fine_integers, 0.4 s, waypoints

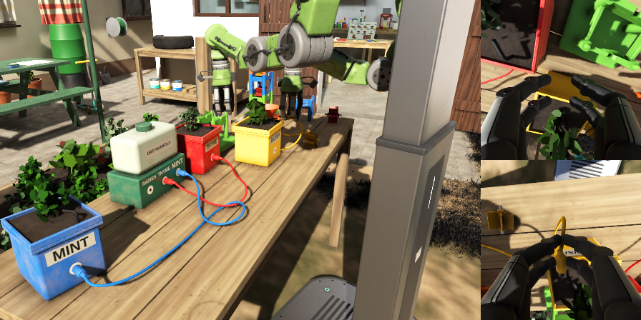R 345 -119 170, -2 -1 -100, -21 98 -1, 0, tips 18 -5 148, 18 9 147, -18 13 146, -18 -14 145. L 547 11 185, -8 -4 -100, 54 -84 -1, 27, tips 18 22 146, 18 -22 147, -18 -22 147, -18 22 147. Base. Camera -372 984 542, 61 -70 -38, -75 -66 -1
34545,-11873,16953,3344,-31057,184,0,1818,-478,14774,1842,892,14731,-1842,1306,14582,-1842,-1378,14535,54746,1074,18523,29990,8801,-1358,2717,1841,2164,14628,1842,-2153,14697,-1842,-2179,14664,-1842,2175,14652,0,0,0

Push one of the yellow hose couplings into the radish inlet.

32039,-8518,11346,3562,-30909,35,0,1820,2431,12902,1842,-2958,12025,-1842,-2220,12411,-1842,2002,12484,55094,-1410,12071,30787,5017,-1465,2735,1837,2156,14628,1842,-2147,14702,-1842,-2205,14652,-1842,2116,14652,-1,0,-2
